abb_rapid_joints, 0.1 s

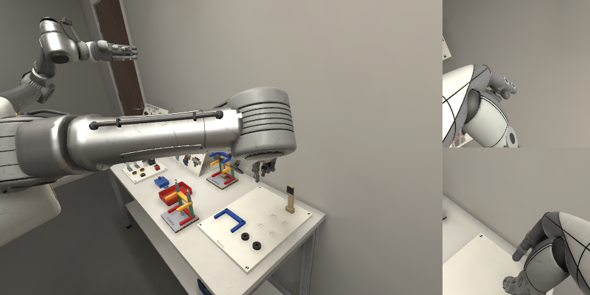R joints 71 74 -101 103 37 -32 91, 690 -357 197, 2 15 -99, 99 -10 0, 14, tips 15 29 134, 16 73 136, 7 46 80, -11 44 71. L joints 72 66 -20 131 -133 85 -31, 582 132 694, 66 -74 -11, -74 -67 12, 104, tips 9 10 133, 25 -112 135, 6 -113 135, -11 -113 131. Torso joints 896. Base. Camera 8 -705 684, 72 55 -42, 57 -81 -9
T_ROB_R: MoveAbsJ [71.0,73.6,-101.3,103.5,36.8,-32.0,91.1], vmax, fine, tool0;
T_ROB_R: g_MoveTo 14.5;
T_ROB_R: Set_thumb [15.0,28.9,134.2];
T_ROB_R: Set_index [16.2,72.7,135.5];
T_ROB_R: Set_middle [6.9,46.5,79.9];
T_ROB_R: Set_ring [-10.7,43.6,71.3];
T_ROB_L: MoveAbsJ [71.8,65.5,-20.0,130.5,-132.6,85.3,-31.4], vmax, fine, tool0;
T_ROB_L: g_MoveTo 103.7;
T_ROB_L: Set_thumb [8.8,9.9,133.1];
T_ROB_L: Set_index [24.9,-112.5,134.8];
T_ROB_L: Set_middle [6.5,-112.5,135.3];
T_ROB_L: Set_ring [-11.4,-113.3,131.3];
Set_torso [895.8];
Set_base [0.0,0.0,0.0];

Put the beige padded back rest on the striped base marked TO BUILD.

T_ROB_R: MoveAbsJ [72.9,71.1,-103.7,96.1,40.8,-33.2,88.8], vmax, fine, tool0;
T_ROB_R: Set_thumb [15.1,29.6,134.2];
T_ROB_R: Set_index [16.1,72.5,135.5];
T_ROB_R: Set_middle [6.9,46.6,80.2];
T_ROB_R: Set_ring [-10.7,43.6,70.7];
T_ROB_L: MoveAbsJ [71.3,65.6,-20.0,130.9,-132.9,85.1,-31.2], vmax, fine, tool0;
Set_torso [899.7];
